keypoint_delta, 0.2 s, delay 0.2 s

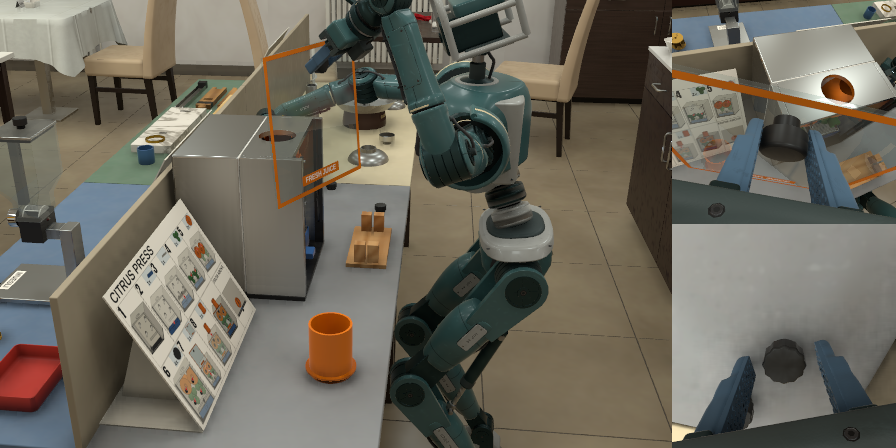R -205 905 2251, 0 100 0, -92 0 -39, 51. L -34 361 1522, -60 67 44, 59 1 81, 35. Base. Camera 1685, 0 41 91, 100 1 0

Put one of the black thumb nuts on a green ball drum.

R500503500499501501499501501 L501499500478499472520500528 B500500500
